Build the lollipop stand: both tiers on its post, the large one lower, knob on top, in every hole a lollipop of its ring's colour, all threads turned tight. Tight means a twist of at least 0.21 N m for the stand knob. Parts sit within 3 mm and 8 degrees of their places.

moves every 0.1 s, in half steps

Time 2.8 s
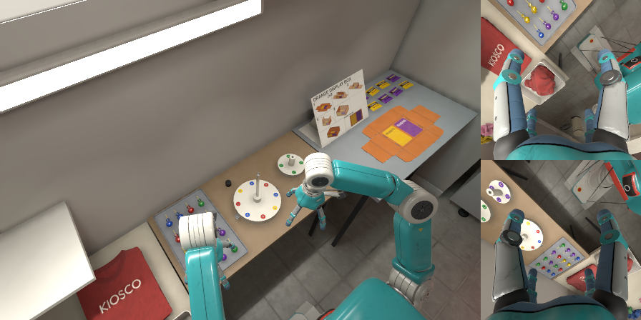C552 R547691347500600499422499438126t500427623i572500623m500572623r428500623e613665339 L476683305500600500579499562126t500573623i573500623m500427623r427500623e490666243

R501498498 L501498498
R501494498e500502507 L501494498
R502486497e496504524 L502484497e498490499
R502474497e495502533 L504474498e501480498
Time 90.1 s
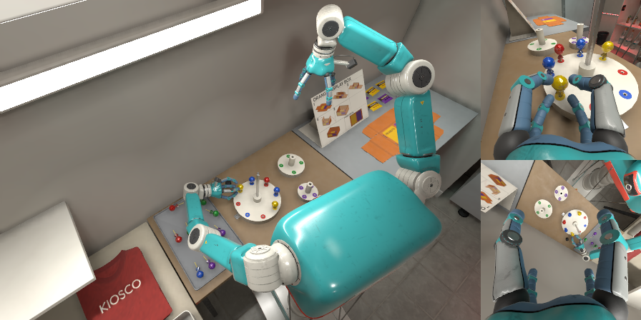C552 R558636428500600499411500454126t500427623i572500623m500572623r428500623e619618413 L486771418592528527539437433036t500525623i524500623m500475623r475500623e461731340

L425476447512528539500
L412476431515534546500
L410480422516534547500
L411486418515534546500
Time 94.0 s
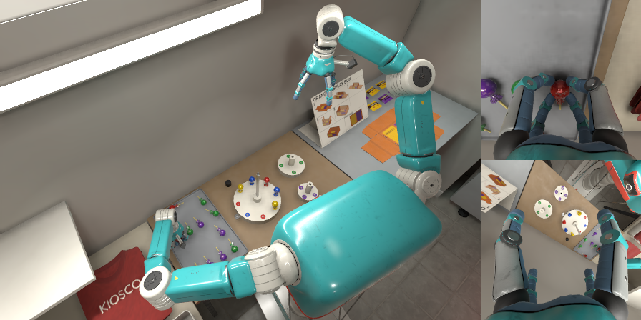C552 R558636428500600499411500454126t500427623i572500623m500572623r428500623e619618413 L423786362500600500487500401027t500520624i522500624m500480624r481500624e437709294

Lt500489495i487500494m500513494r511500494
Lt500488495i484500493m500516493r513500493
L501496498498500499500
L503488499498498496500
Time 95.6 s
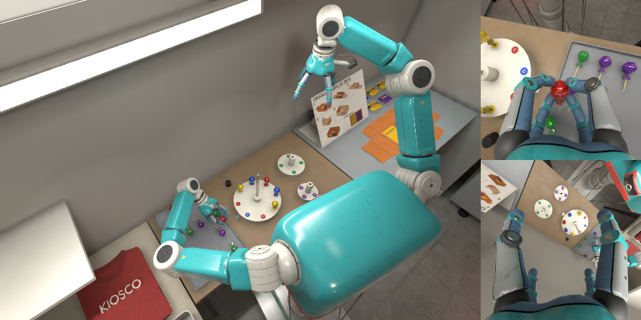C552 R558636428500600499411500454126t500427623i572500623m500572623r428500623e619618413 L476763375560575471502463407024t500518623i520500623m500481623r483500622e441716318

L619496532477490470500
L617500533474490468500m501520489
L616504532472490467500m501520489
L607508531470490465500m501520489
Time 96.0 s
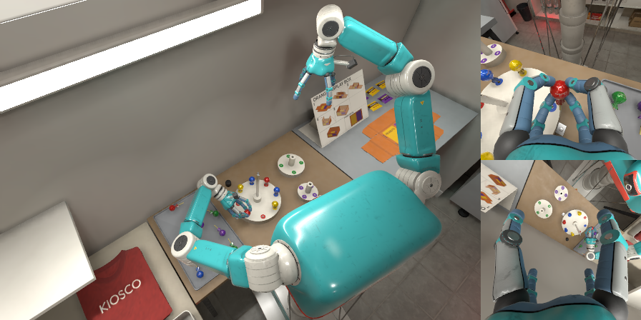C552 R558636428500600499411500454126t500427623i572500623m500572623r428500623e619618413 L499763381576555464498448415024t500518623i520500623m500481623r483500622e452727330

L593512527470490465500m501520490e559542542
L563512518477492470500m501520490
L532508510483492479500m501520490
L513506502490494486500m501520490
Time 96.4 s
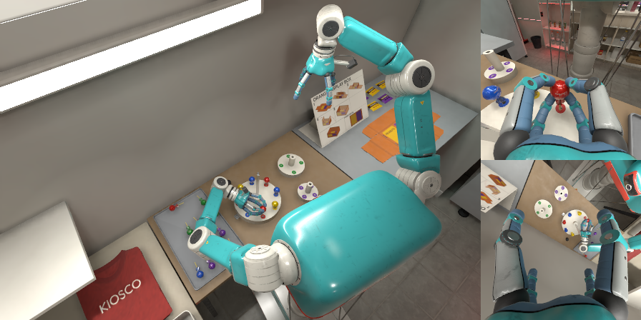C552 R558636428500600499411500454126t500427623i572500623m500572623r428500623e619618413 L516765387588528461488433426024t500518623i520500623m500481623r483500622e462734337

L506504499494496491500m502520490
Lm502520490
Lm502520490
L499498497500500500500m502520490
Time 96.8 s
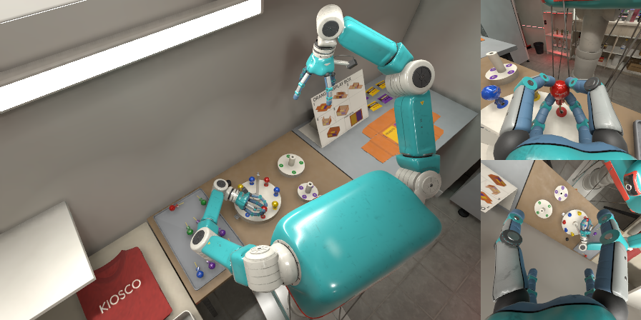C552 R558636428500600499411500454126t500427623i572500623m500572623r428500623e619618413 L517766387590521462486431429024t500518623i520500623m500481623r483500622e464736337

Lm502520490
Lm502520490
Lm502520490
Lm502520490
L499502497m502520490
L499506497499500502500m502520490
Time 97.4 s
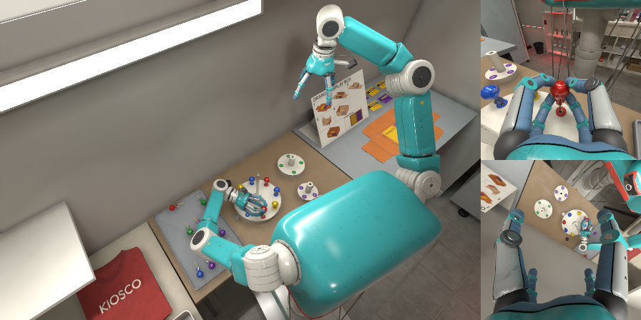C552 R558636428500600499411500454126t500427623i572500623m500572623r428500623e619618413 L517766387590521462486431429024t500518623i520500623m500481623r483500622e464736337

L501508496m502520490
L501508498m502520490
L501508498m502520490
L501508498m502520490
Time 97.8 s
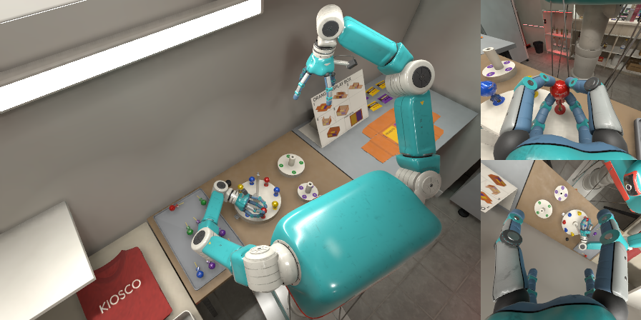C552 R558636428500600499411500454126t500427623i572500623m500572623r428500623e619618413 L517768386590521462487430430024t500518623i520500623m500481623r483500622e464736337

L501510498m502520490
L501508498m502520490
L501508498m502520490
L501508498m503520490
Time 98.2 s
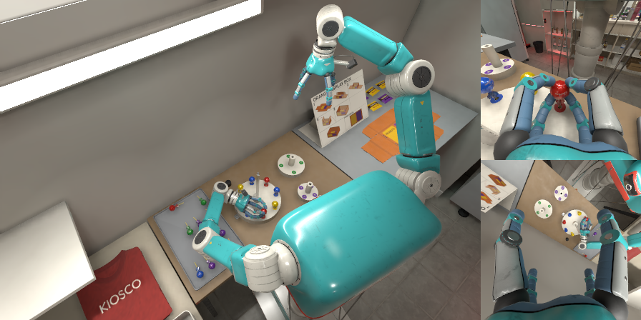C552 R558636428500600499411500454126t500427623i572500623m500572623r428500623e619618413 L517770386590521462487430430024t500518623i520500623m500481623r483500622e465737338

L501508498m503520490
L500508500m503520490
L500506500m503520490
L501502498m503520490
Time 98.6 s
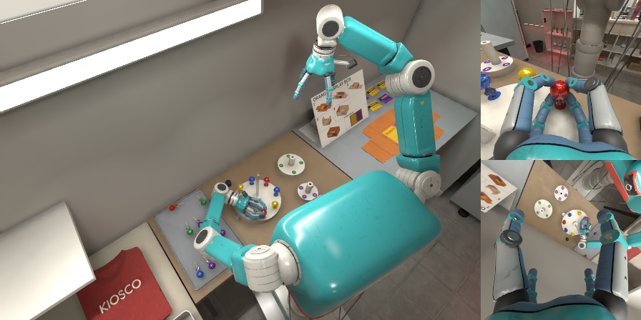C552 R558636428500600499411500454126t500427623i572500623m500572623r428500623e619618413 L517773387590521462487430430024t500518623i520500623m500481623r483500622e466737338

Lm503520490
Lm503520490
Lm503520490
Lm503520490
Lt500489495i484500493m502516493r513500494
L498498499t500496498i494500498m501506498r504500498
Lt500501500i501500500m500499500r499500500
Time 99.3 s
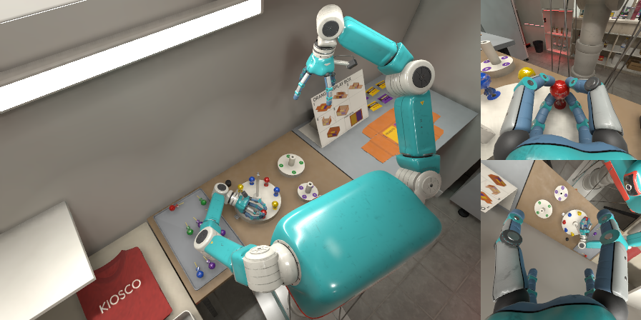C552 R558636428500600499411500454126t500427623i572500623m500572623r428500623e619618413 L517773386590521462487430430025t500519623i521500623m500481623r482500622e466737338

L497496501502502501500t500502500i502500500m500498500r498500500
L494494501504504501500t500503500i503500500m500497500r497500500
L490494500508506503500t500504500i504500500m500496500r496500500
L486492500514508505500t500505500i505500500m500496500r494500500
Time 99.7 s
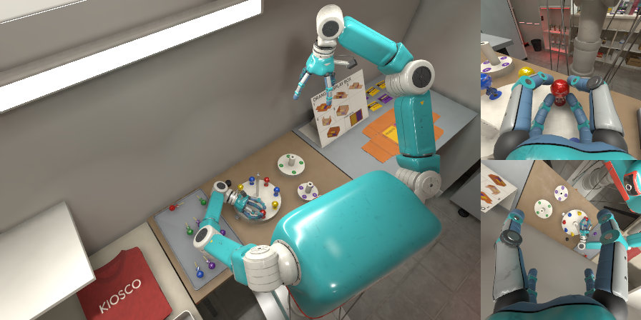C552 R558636428500600499411500454126t500427623i572500623m500572623r428500623e619618413 L515773387589524460485433427032t500523623i525500623m500477624r479500623e466736339

L477490499519512508500i502500500
L471490497525514510500
L463490497530514513500i499500500
L456490494532516517500
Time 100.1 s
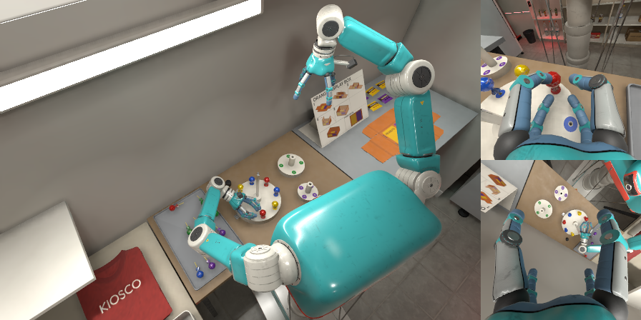C552 R558636428500600499411500454126t500427623i572500623m500572623r428500623e619618413 L508771386582540458483447417038t500526623i526500623m500475624r475500623e462733339

L448490494534518518500
L440490496537520520500
L427488497541524525500
L418488496541530528500
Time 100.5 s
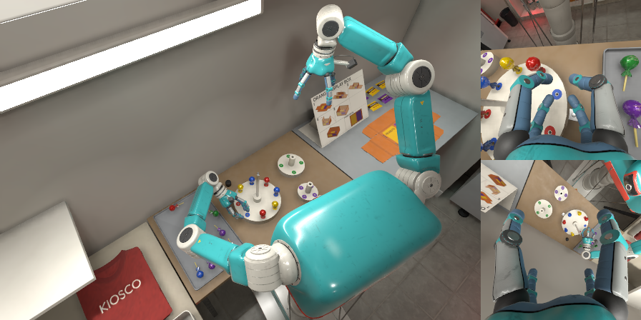C552 R558636428500600499411500454126t500427623i572500623m500572623r428500623e619618413 L493770386565565461475469408038t500526623i526500623m500475624r475500623e454726336

L409488499539534531500e460448485
L402486502538536533500
L396488504536540532500
L393490505533544530500
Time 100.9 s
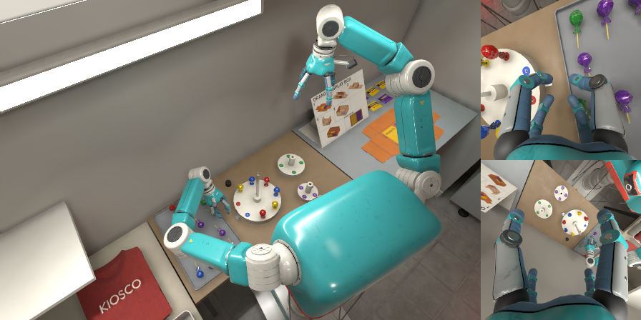C552 R558636428500600499411500454126t500427623i572500623m500572623r428500623e619618413 L470769386537587468454487412038t500526623i526500623m500475624r475500623e446715332

L390488510529548529500
L388488512524552528500
L389490514522554525500
L392494517520556521500
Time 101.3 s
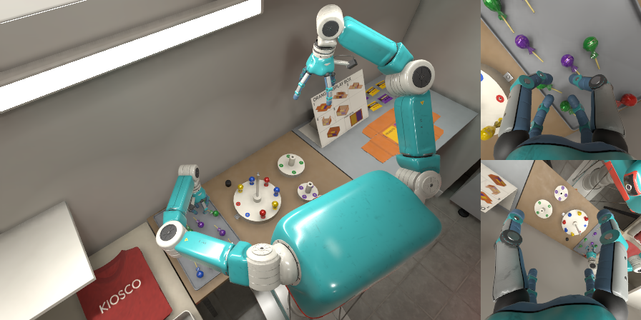C552 R558636428500600499411500454126t500427623i572500623m500572623r428500623e619618413 L445767390508597476425490434038t500526623i526500623m500475624r475500623e442707331

L396496519518558517500
L401496518517562514500
L410498519517562511500
L419502516516562508500
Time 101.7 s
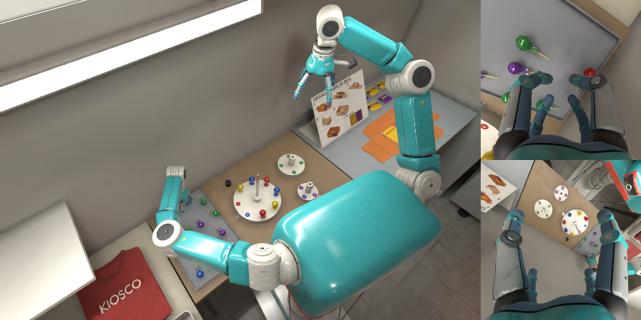C552 R558636428500600499411500454126t500427623i572500623m500572623r428500623e619618413 L423768394490599490405488472038t500526623i526500623m500475624r475500623e440703329

L429504515518560505500
L443506512521558505500
L463508509521548505500
L478508504519538503500
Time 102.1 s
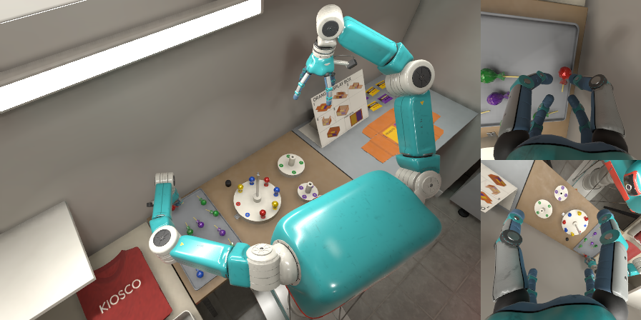C552 R558636428500600499411500454126t500427623i572500623m500572623r428500623e619618413 L412770397487599509401486509038t500526623i526500623m500475624r475500623e438703325

L491506503516526501500
L497502501511514502500
L501500498506506502500
L501500498
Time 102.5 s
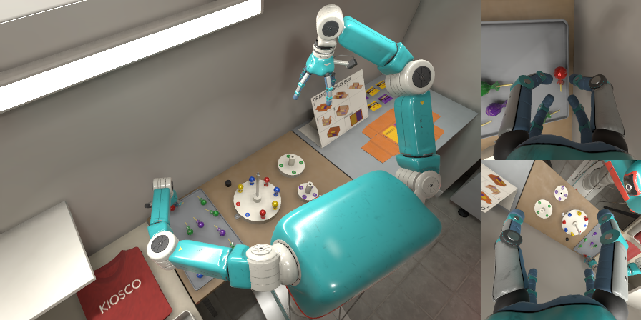C552 R558636428500600499411500454126t500427623i572500623m500572623r428500623e619618413 L411771398487598517403484518038t500526623i526500623m500475624r475500623e437704320

hold
hold
hold
L501514503502502501500
L498532506
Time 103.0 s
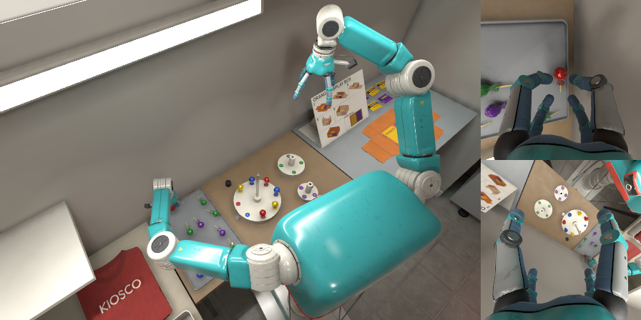C552 R558636428500600499411500454126t500427623i572500623m500572623r428500623e619618413 L411772398487598518403484519038t500526623i526500623m500475624r475500623e438705321

L496546509e513520521
L495550511e515520527
L498542511
L498528506
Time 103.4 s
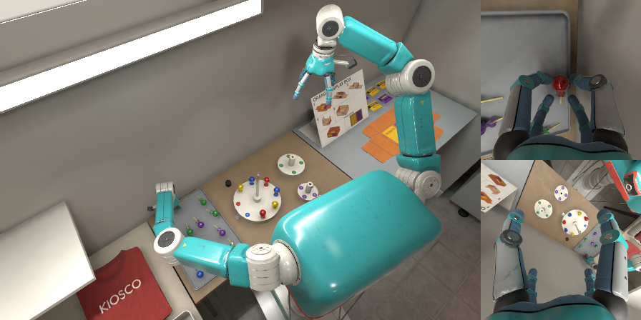C552 R558636428500600499411500454126t500427623i572500623m500572623r428500623e619618413 L410783401487598518403484519038t500526623i526500623m500475624r475500623e441710326

L499514502
L498506499
hold
hold
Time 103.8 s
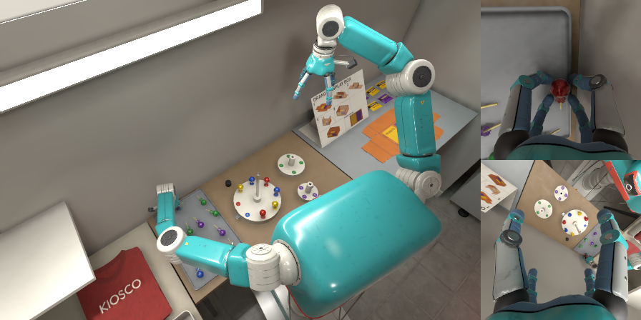C552 R558636428500600499411500454126t500427623i572500623m500572623r428500623e619618413 L410786401487597518403484519038t500526623i526500623m500475624r475500623e442711327

hold
Lt500494500i495500500m500506500r504500501
hold
Lt500494500i495500500m500506500
Lt500494500i494500500m500506500r506500500
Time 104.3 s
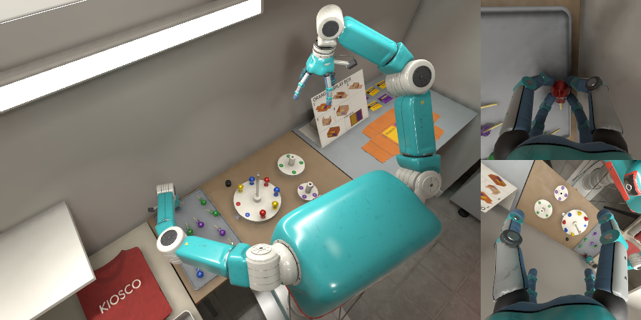C552 R558636428500600499411500454126t500427623i572500623m500572623r428500623e619618413 L410786401487597518403484519028t500520624i522500624m500479624r478500624e442711327

Lt500499500i499500500r506500500
Lm500501499r506500499
Lt500497499i497500499m500504498r502500499
Lt500491496i489500495m500511495r508500496
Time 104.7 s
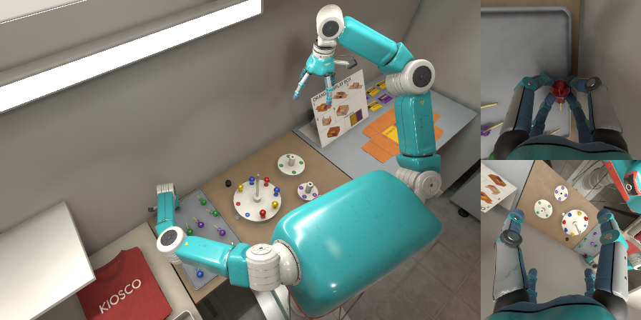C552 R558636428500600499411500454126t500427623i572500623m500572623r428500623e619618413 L410786401487597518403484519027t500520624i522500624m500480624r481500624e442711327

Lt500487494i483500492m500517492r514500493
Lt500487494i483500492m500518492r515500493
L501494498499498497500i484500493
L501490498498494496500
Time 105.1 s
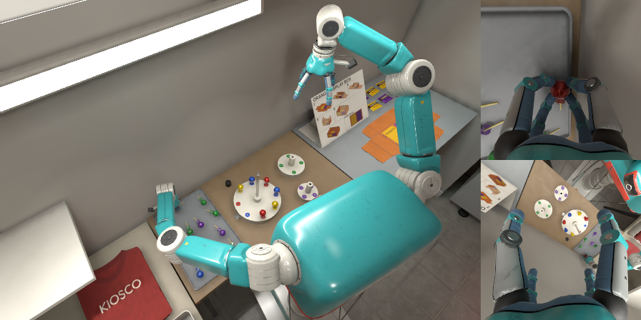C552 R558636428500600499411500454126t500427623i572500623m500572623r428500623e619618413 L410785401488598518403484518024t500519623i520500623m500481624r482500623e442711327

L504484498493488496500
L508478496488482492500
L514470493486472488500
L524464490481462485500
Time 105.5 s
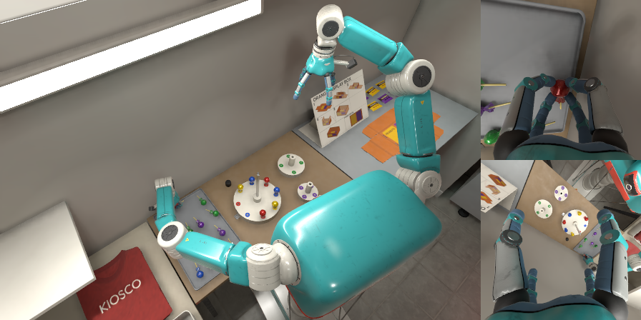C552 R558636428500600499411500454126t500427623i572500623m500572623r428500623e619618413 L412781400493600507400493502024t500518623i520500623m500481624r483500623e442709330

L536462486479454481500
L547464484479448481500
L556466482480446479500
L561468481480446477500
